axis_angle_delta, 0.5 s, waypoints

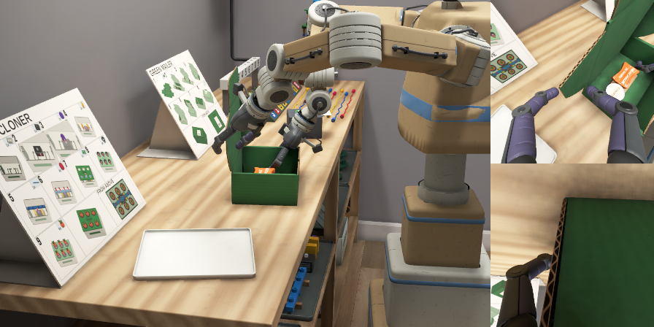R 456 -110 816, 55 1 -84, -3 100 0, 18, tips 0 -17 130, 0 18 130. L 522 177 960, 49 -47 -73, -69 -72 1, 43, tips 0 31 146, 0 -29 146. Base. Camera 276 1747 1409, 13 -95 -29, -99 -13 0

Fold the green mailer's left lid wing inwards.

right position: 0.1 0.0 -0.2; rotation: 0.98 0.04 -0.21 0.1; gripper: 1.3; thumb: 0.0 -0.3 0.0; index: 0.0 -0.9 0.0
left position: 0.0 -1.5 0.0; rotation: 0.25 -0.71 0.65 0.2; gripper: 4.4; thumb: 0.0 0.0 0.0; index: 0.0 0.0 0.0
base: 0.0 0.0 0.0
